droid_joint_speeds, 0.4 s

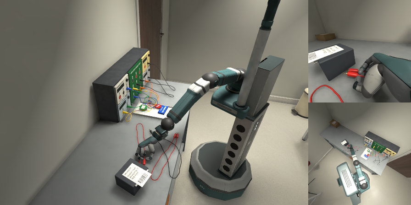R joints -84 71 54 0 59, 118 836 11, -46 54 -71, 76 65 0, 0, tips 17 34 107, 19 56 108, 6 44 69. Torso joints 620. Base. Camera -385 1242 857, 59 -56 -58, -69 -72 0

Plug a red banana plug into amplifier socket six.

[0.00, -0.21, 0.09, 0.12, 0.00, 1.00, -0.001, -0.014, 0.007, -0.002, 0.011, 0.008, 0.000, 0.000, -0.007, 0.000, 0.000, 0.000, 0.000]
